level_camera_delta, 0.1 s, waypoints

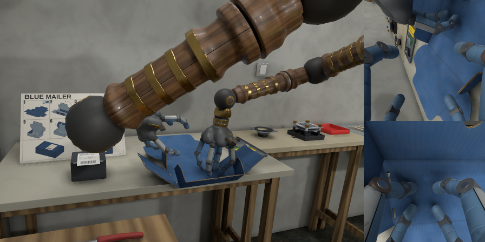R 142 433 976, -10 99 -4, -92 -7 39, 49, tips 0 -34 179, 34 0 179, 0 35 179, -33 -1 179. L -22 324 1040, 72 46 52, 23 55 -80, 138, tips 0 83 179, 74 0 179, 0 -74 179, -75 0 179. Base. Camera 457, 1 24 97, 100 -5 0

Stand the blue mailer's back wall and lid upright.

R501507499500502502509t500492503i500500500m500500500r492501503 L500509500498498501481t500490500i488500500m500512500r512500500 B500500500
